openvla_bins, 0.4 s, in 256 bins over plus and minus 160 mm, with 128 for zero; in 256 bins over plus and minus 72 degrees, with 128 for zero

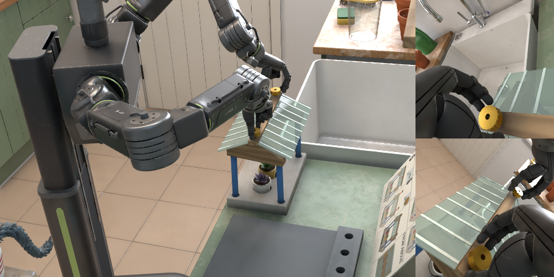R 111 -19 1523, 9 84 53, 20 -54 82, 34, tips 13 16 104, 20 63 105, 5 63 105, -8 34 55, -18 33 50. L 180 -131 1689, 8 84 53, -93 26 -27, 34, tips 12 -16 104, 20 -62 105, 6 -63 106, -8 -34 56, -17 -32 50. Base. Camera 1043, -8 -84 -53

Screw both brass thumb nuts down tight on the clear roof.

128 127 128 128 130 129 86 129 132 128 128 123 128 128 124 128 128 128 128 128 128 128 129 128 128 128 130 129 85 128 124 128 128 132 128 128 133 127 128 128 128 128 128 128 128 128 128
